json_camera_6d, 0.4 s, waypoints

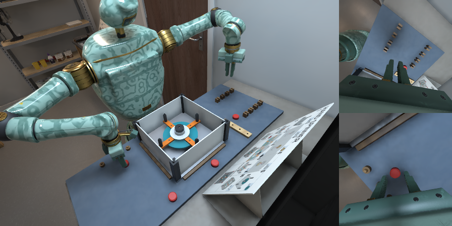R -197 196 730, 13 75 64, 39 56 -74, 46. L 302 -198 867, 13 75 64, 84 26 -48, 12. Base. Camera 1452, -13 -75 -65
{"right": {"position": [-0.197, 0.196, 0.730], "rotation": [0.913, -0.346, 0.216, 0.385, 0.558, -0.735], "gripper": 0.046}, "left": {"position": [0.302, -0.198, 0.867], "rotation": [0.529, -0.603, 0.597, 0.838, 0.260, -0.480], "gripper": 0.012}, "base": [0.000, 0.000, 0.000]}

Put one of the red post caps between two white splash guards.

{"right": {"position": [-0.194, 0.215, 0.749], "rotation": [0.913, -0.346, 0.216, 0.385, 0.558, -0.735], "gripper": 0.046}, "left": {"position": [0.303, -0.199, 0.868], "rotation": [0.527, -0.607, 0.595, 0.839, 0.260, -0.478], "gripper": 0.012}, "base": [0.000, 0.000, 0.000]}
